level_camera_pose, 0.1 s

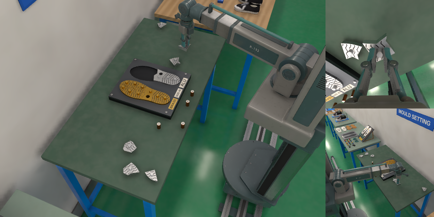R 119 1072 1289, 1 100 0, 85 0 52, 13. Base. Camera 2009, 0 79 61, 100 1 0
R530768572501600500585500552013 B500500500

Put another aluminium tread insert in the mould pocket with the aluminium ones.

R517763559500600500597500523000
